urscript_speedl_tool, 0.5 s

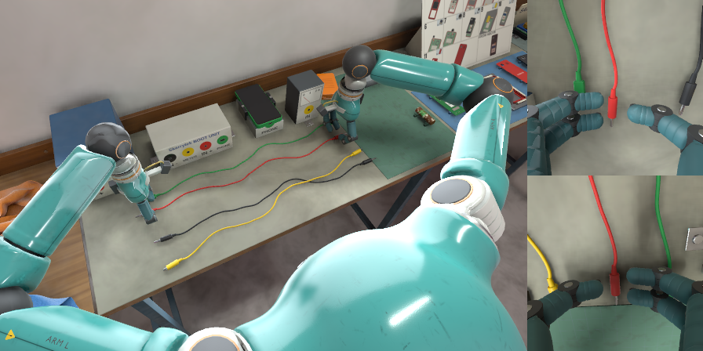R 209 653 606, -2 100 0, -44 -1 90, 22, tips 0 -20 129, 12 19 130, -12 19 130. L -268 649 364, 1 100 1, 45 0 -89, 22, tips 0 20 129, 12 -19 131, -12 -19 131. Base. Camera 1531, 0 82 58, 100 0 0

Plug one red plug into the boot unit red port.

speedl(in_tool([-0.007, -0.002, 0.031, 0.00, 0.00, 0.00]), a=5) # right
rq_move(211) # right
set_thumb([0.000, 0.000, 0.000]) # right
set_index([0.000, 0.000, 0.000]) # right
set_middle([0.000, 0.000, 0.000]) # right
speedl(in_tool([-0.001, 0.000, 0.036, 0.00, 0.00, -0.01]), a=5) # left
rq_move(211) # left
set_thumb([0.000, 0.000, 0.000]) # left
set_index([0.000, 0.000, 0.000]) # left
set_middle([0.000, 0.000, 0.000]) # left
set_base([0.000, 0.000, 0.000])
